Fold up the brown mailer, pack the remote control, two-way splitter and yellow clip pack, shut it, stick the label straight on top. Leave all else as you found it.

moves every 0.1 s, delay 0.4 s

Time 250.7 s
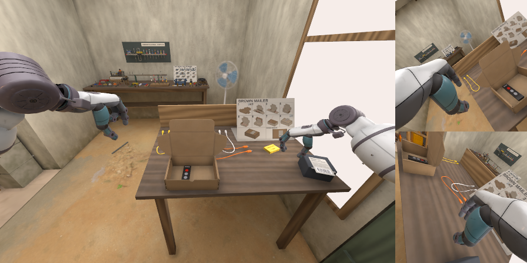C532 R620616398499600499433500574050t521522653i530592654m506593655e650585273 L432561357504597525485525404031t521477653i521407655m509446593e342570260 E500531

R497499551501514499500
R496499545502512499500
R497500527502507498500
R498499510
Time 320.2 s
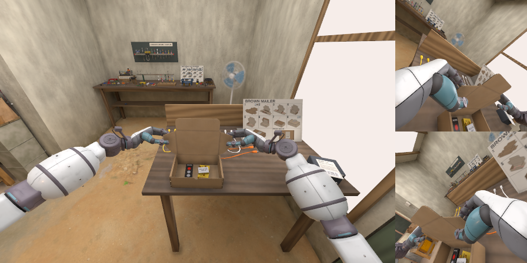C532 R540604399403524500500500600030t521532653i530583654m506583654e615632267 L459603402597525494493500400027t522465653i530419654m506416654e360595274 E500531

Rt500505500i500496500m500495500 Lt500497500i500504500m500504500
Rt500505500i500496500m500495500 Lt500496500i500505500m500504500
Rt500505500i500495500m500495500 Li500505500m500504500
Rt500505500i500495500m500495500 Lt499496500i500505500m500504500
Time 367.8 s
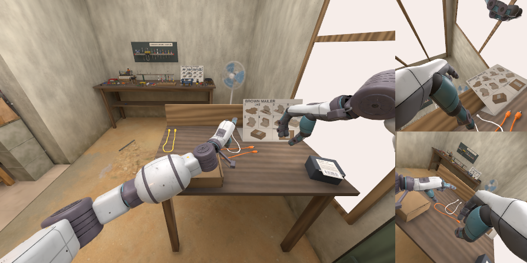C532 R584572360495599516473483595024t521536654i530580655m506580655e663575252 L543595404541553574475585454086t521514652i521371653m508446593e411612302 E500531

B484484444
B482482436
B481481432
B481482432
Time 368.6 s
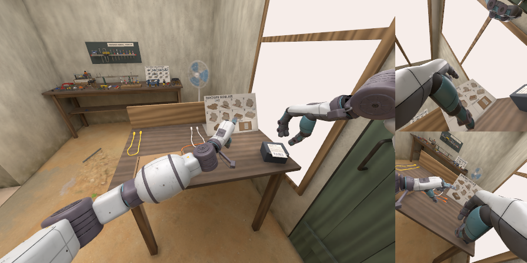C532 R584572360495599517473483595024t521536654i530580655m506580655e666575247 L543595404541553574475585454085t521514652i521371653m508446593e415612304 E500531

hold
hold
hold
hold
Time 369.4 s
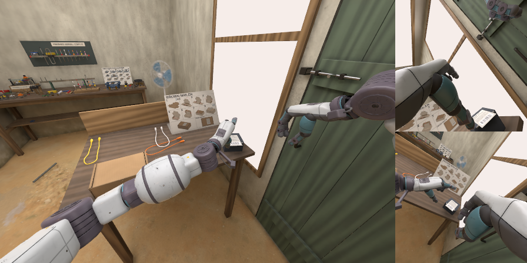C532 R584572360495599516473483595024t521536654i530580655m506580655e664575252 L543595404541553574475585454085t521514652i521371653m508446593e412612302 E500531

hold
hold
hold
hold
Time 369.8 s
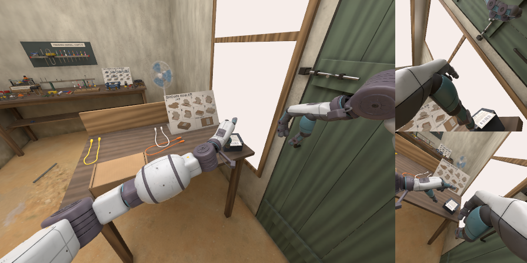C532 R584572360495599517473483595024t521536654i530580655m506580655e663575252 L543595404541553574475585454085t521514652i521371653m508446593e411612302 E500531

hold
hold
hold
hold
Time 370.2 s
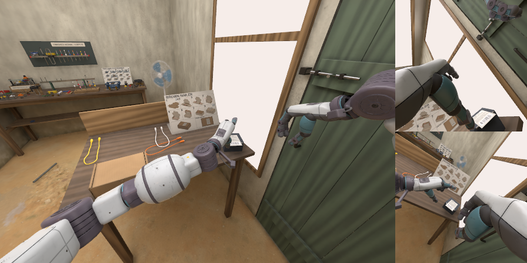C532 R584572360495599517473483595024t521536654i530580655m506580655e663575252 L543595404541553574475585454085t521514652i521371653m508446593e411612302 E500531

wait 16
L501504501t500492502i500510502
L502509503t500488502i500513502
L503511504t500487501i500514501
L503512504t500489500i500511500
L503513504t500490500i500511500
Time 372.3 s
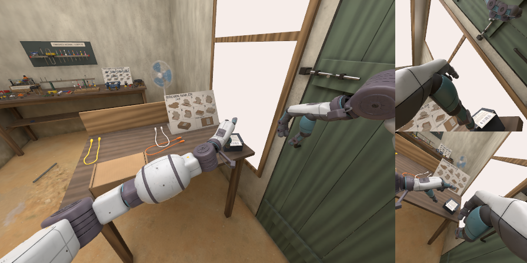C532 R584572360495599517473483595024t521536654i530580655m506580655e664575252 L543595404541553574475585454083t521513652i521373653m508446593e412612302 E500531

L503512504t500490500i500511500
L503511504t500490500i500511500
L503512504t500490500i500511500e504503499
L503513504t500490500i500510500e504503499
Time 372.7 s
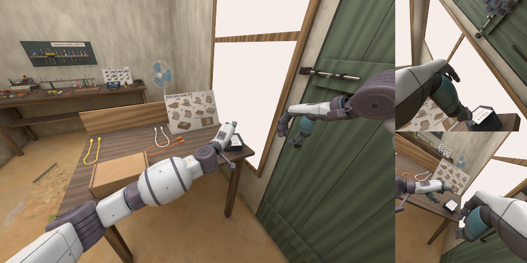C532 R584572360495599516473483595024t521536654i530580655m506580655e663575252 L544601406541553574475585454058t521497653i521391654m508446593e414616301 E500531

L503512504t500490500i501510500e506505498
L503512504t500491500i500505500e506507497
L503511504t500490500i500505500e507506497
L503512504t500492500i500504500e507506497
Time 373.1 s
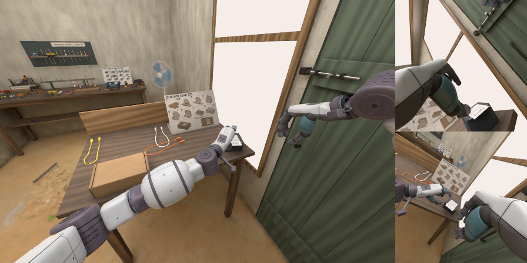C532 R584572360495599517473483595024t521536654i530580655m506580655e663575252 L546607408541553574475585454036t521482654i522406655m508446593e417618300 E500531

L503512504t501496499i501507499m500500499e507506497
L503514504t501500500i500501500m500499500e507507496
L503512504500500501500t500500499m500500501e507506496
L503511504t500492499i500506499m500500499e507506497
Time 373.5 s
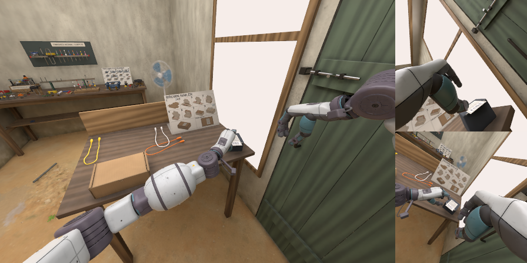C532 R584572360495599517473483595024t521536654i530580655m506580655e663575252 L547611410541552574475585454023t521472654i522412655m508446593e419620299 E500531

L503511504t500499500i500501500m500500501e507506497
L503511503t500498500i500502500m500500499e507506497
L502509503t500503501i500497501m500500501e506504497
L501505502
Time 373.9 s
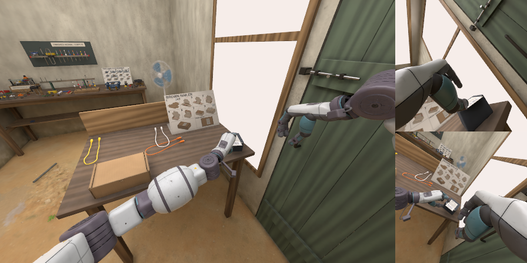C532 R584572360495599516473483595024t521536654i530580655m506580655e663575252 L548617412541553574474585454016t522468653i523417654m508446592e423623297 E500531

Lt500501500i500499500
hold
hold
L504509507
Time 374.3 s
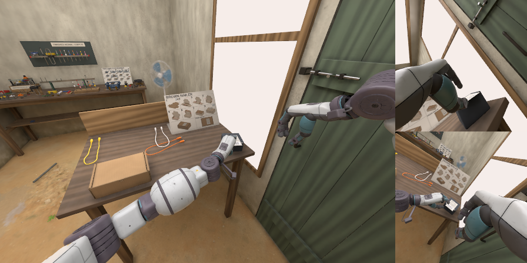C532 R584572360495599517473483595024t521536654i530580655m506580655e663575252 L549620413541553574474585454019t522470653i523415655m508446593e425625296 E500531

L508517514
L511518516
L510513517
L510510516e520501503
L508506515
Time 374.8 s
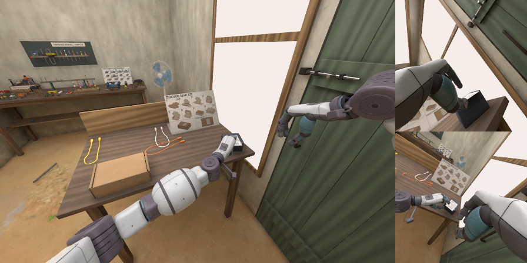C532 R584572360495599516473483595024t521536654i530580655m506580655e664575252 L551625417541553574474585454019t522470653i523415655m508446593e429627296 E500531

L505503510
L502501503
hold
hold
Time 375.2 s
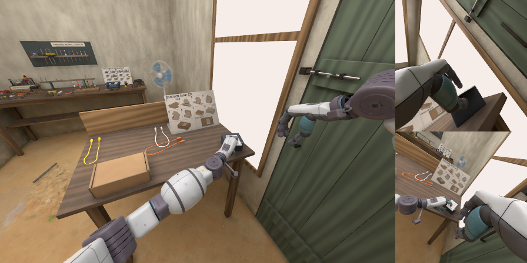C532 R584572360495599516473483595024t521536654i530580655m506580655e663575252 L555628424541553574474585454019t522470653i523415655m508446593e438627297 E500531

hold
hold
Lt500497500i500503500
Lt500496500i500504500
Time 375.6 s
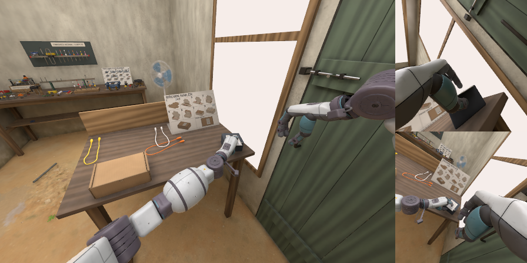C532 R584572360495599517473483595024t521536654i530580655m506580655e663575252 L555628424541553574474585454019t522470653i523415655m508446593e439627297 E500531

Lt500496500i500504500
Lt499496500i500504500
Li500504500
Lt500497500i501504500
Lt500497500i500504500
Lt500496500i500504500
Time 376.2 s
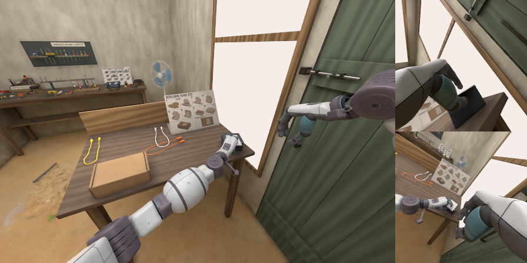C532 R584572360495599516473483595024t521536654i530580655m506580655e663575252 L555628424541553574474585454012t521465653i523420655m508446593e439627297 E500531

Li500504500
Lt500496500i500505500
Lt500496500i500504500
Lt500496500i501505500
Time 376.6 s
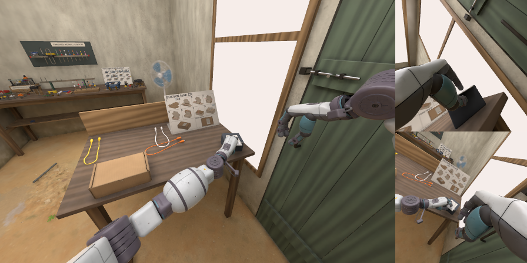C532 R584572360495599516473483595024t521536654i530580655m506580655e663575252 L555628424541553574474585454006t521461653i524424655m508446593e439627297 E500531

Lt500496500i501505500
Lt500496500i500500499
Lt500496500i500499499
Lt500498499i500505499
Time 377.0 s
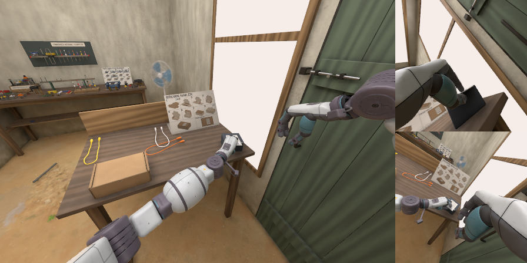C532 R584572360495599516473483595024t521536654i530580655m506580655e663575252 L555628424541553574474585454000t521457653i524429655m508446593e439627297 E500531

Lt501493497i502513497m500500497
Lt501487495i503519494m500501496
Lt501485495i503519493m500501496
Lm500500496
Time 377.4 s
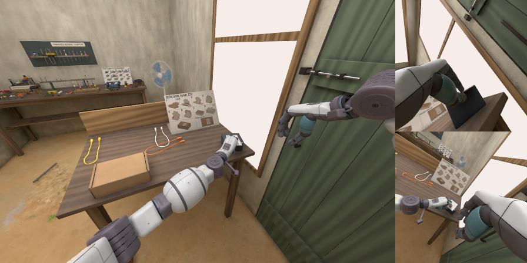C532 R584572360495599516473483595024t521536654i530580655m506580655e663575252 L555628424541553574474585454000t522453653i524430655m508446593e439627297 E500531

Lt501488496m500500496
L500503500499500500500m500500496
Lm500500496
L500499500m500500496
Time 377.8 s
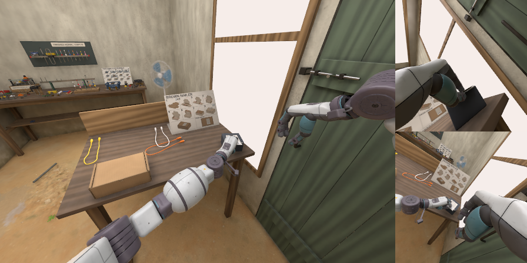C532 R584572360495599517473483595024t521536654i530580655m506580655e664575252 L555628424541553575474585454000t522451652i524431655m508446588e439627297 E500531

L500492501
L500485503m500499497
L500479505
L499474507e492480516
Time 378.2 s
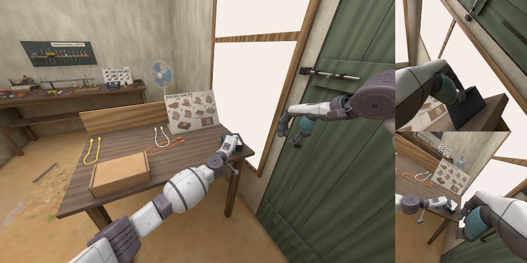C532 R584572360495599516473483595024t521536654i530580655m506580655e663575252 L555627424541553574475585454000t522451652i525432655m509446583e439627297 E500531

L499474508t501487496m500499498e492478517
L500470508e492476518
L500465507e491474519
L499459505e489471519
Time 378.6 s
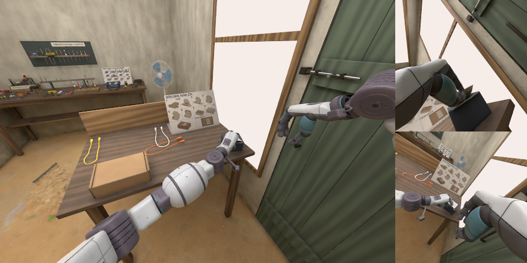C532 R584572360495599517473483595024t521536654i530580655m506580655e663575252 L555617427541553574475585454000t522450652i525435654m509445580e437622302 E500531

L499456502e489470519
L500455500e490470518
L500457499e491470516
L500467500e493476512
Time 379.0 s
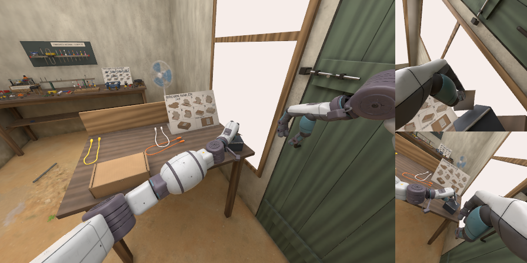C532 R584572360495599516473483595024t521536654i530580655m506580655e663575252 L554602429541553574475585453000t521450652i525435654m509444579e433611309 E500531

L500485500
hold
hold
hold
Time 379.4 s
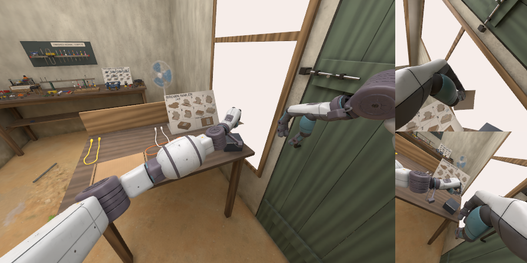C532 R584572360495598517473483595024t521536654i530580655m506580655e663575252 L555586429541553574475585454000t521450652i525435654m509444579e429599316 E500531

B500500504
B500500515
B500500530
B500500544
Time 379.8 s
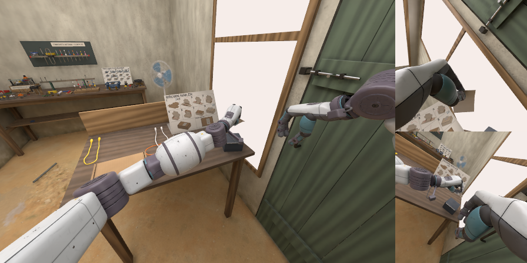C532 R584572360495599516473483595024t521536654i530580655m506580655e663575252 L555586429541553574475585453000t521450652i525435654m509444579e429598316 E500531

B500500556
L499500501 B500500565
B500500570
B500500570
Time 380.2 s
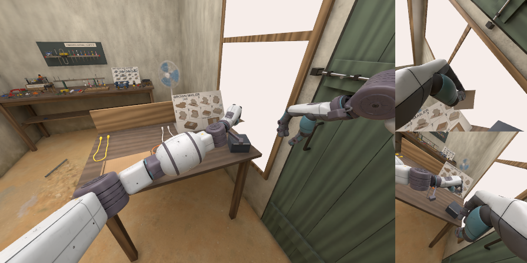C532 R584572360495598517473483595024t521536654i530580655m506580655e663575252 L554586429541553574474585453000t521450652i525435654m509444579e429598316 E500531

B500500566
B500500559
B500500549
B500500535
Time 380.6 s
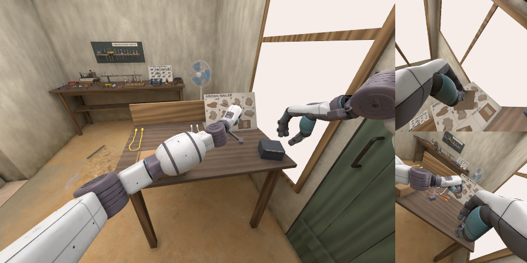C532 R584572360495599516473483595024t521536654i530580655m506580655e663575252 L555586429541553574475585453000t521450652i525435654m509444579e429598316 E500531

B500500519
hold
hold
hold
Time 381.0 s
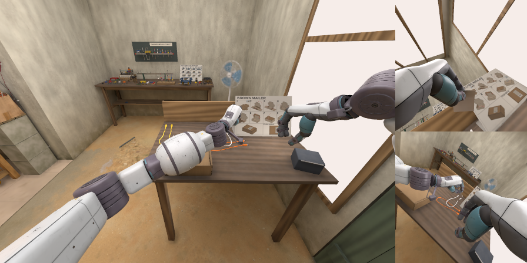C532 R584572360496599516473483595024t521536654i530580655m506580655e664575252 L555586429541553574475585453000t521450652i525435654m509444579e429598316 E500531

hold
hold
L490501495500499498500
L481502488501498496500t503488495
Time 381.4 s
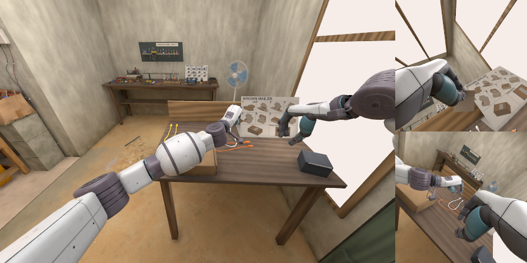C532 R584572360495599516473483595024t521536654i530580655m506580655e663575252 L555586429541553574474585453000t521450652i525435654m509444579e429598316 E500531

L474503485501498494500
R497499502500499500500 L473503484501498494500e479522482
R485501512499495499500 L472503485501498494500e479520481
R471503524498491498500 L473504485501498494500e481522479
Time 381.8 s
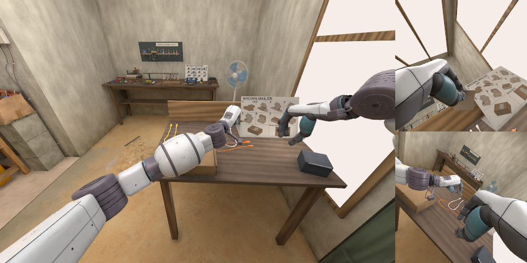C532 R584572360495599516473483595024t521536654i530580655m506580655e663575252 L551586426541552575478586453000t521450652i525435654m509444579e426602313 E500531

R462503532497489498500 L472505486501498493500e482523478
R459503534497488497500 L472505486501498493500e483522477
R459501533498488497500 L472503485501498494500
R459501532498488498500 L473502483501498494500
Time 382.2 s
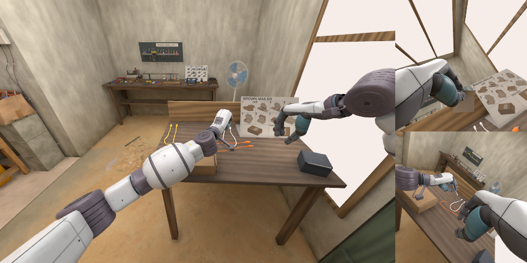C532 R577572365495599515466484593024t521536654i530580655m506580655e658579262 L539587419544547577487588454000t522450651i525435654m509444578e417611306 E500531

R459502531498488498500 L473503483501497494500
R459502532498488498500 L473503484501498494500e487519475
R460503533498488498500 L473504485501498494500e486517475
R460503533498488498500 L473504485501498493500e487517474
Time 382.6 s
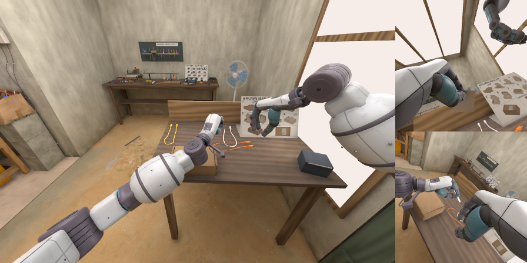C532 R557574381497600509448491585024t521536654i530580655m506580655e642583284 L526588411546541579498589455000t522450651i525435654m509444578e410620295 E500531

R460502532498488498500 L473503484501497493500e489517473
R459501532498488498500 L473503484501497494500
R459502532498488498500 L473504484501498494500
R459503533498488498500 L473507485501498494500
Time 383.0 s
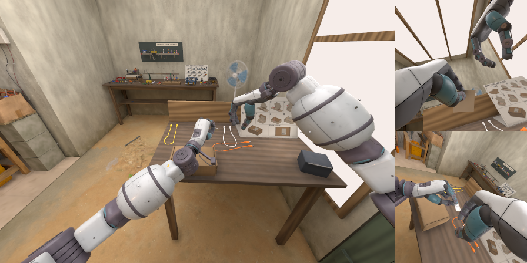C532 R542575393498600505434495575024t521536654i530580655m506580655e625582301 L515589405547536581507590456000t522450651i525435654m509444578e404628284 E500531

R460503533499488498500 L474511486502498494500e494518469
R460504532499488498500 L478515486502498494500e497518469
R462509531499488498500 L485522491e504518471
R465517529499489498500 L492527495500499498500e510518474
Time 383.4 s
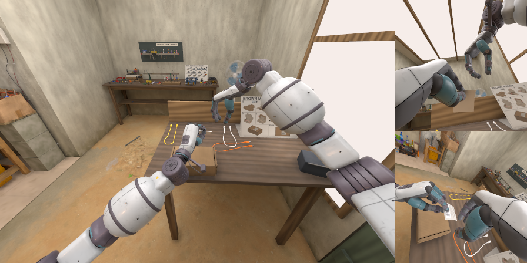C532 R522576409502600500420501560024t521536654i530580655m506580655e605577316 L502592397547530583517589458000t522450651i525435654m509444578e399635271 E500531

R474531522499492498500 L497528498e513516479
R484544514500495499500 L500524500e512513485
R494550507 L501514500e507507492
R500552502
